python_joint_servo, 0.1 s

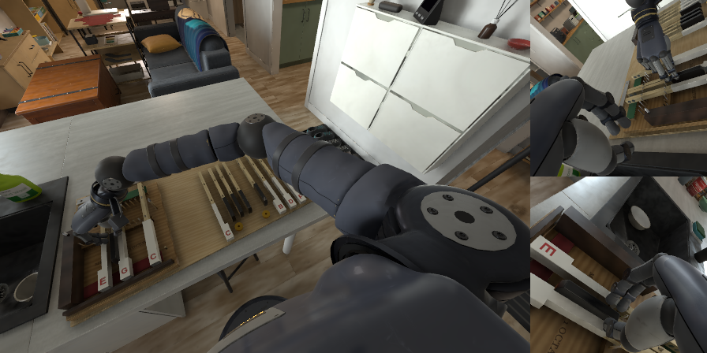R joints 77 1 -93 72 88 -42 -19, 508 195 990, 6 7 -100, 7 99 8, 14, tips 15 32 124, 24 61 125, 6 61 126, -10 43 56, -22 42 51. L joints 73 75 -68 70 137 -80 -79, 520 441 1131, 11 -28 -96, -35 89 -29, 14, tips 15 -32 124, 23 -61 125, 6 -61 125, -10 -40 66, -21 -39 59. Torso joints 796. Base. Camera 113 -41 1500, 51 -34 -79, -55 -83 0
right.servo_j([1.345, 0.020, -1.631, 1.263, 1.543, -0.732, -0.332])
right.gripper.move(0.014)
right.move_thumb(0.015, 0.032, 0.124)
right.move_index(0.024, 0.061, 0.125)
right.move_middle(0.006, 0.061, 0.126)
right.move_ring(-0.010, 0.043, 0.056)
right.move_little(-0.022, 0.042, 0.051)
left.servo_j([1.272, 1.307, -1.194, 1.215, 2.388, -1.395, -1.371])
left.gripper.move(0.014)
left.move_thumb(0.015, -0.032, 0.124)
left.move_index(0.023, -0.061, 0.125)
left.move_middle(0.006, -0.061, 0.125)
left.move_ring(-0.010, -0.040, 0.066)
left.move_little(-0.021, -0.039, 0.059)
torso.move(0.796)
base.move(0.000, 0.000, 0.000)

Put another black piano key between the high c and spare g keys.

right.servo_j([1.382, 0.051, -1.630, 1.307, 1.566, -0.744, -0.318])
right.move_thumb(0.015, 0.033, 0.124)
right.move_middle(0.006, 0.062, 0.126)
right.move_ring(-0.010, 0.042, 0.060)
right.move_little(-0.022, 0.041, 0.054)
left.servo_j([1.271, 1.308, -1.194, 1.216, 2.388, -1.393, -1.371])
left.move_thumb(0.015, -0.033, 0.124)
left.move_little(-0.021, -0.039, 0.060)
